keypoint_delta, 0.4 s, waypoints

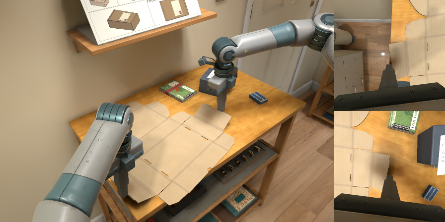R 199 622 798, 7 100 7, 67 -10 73, 0. L -146 622 417, -6 100 -7, 67 9 74, 0. Base. Camera 668, -2 62 78, 100 3 0

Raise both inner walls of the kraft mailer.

R467482477508500510514495516 L508481521487499488487496489 B500500500
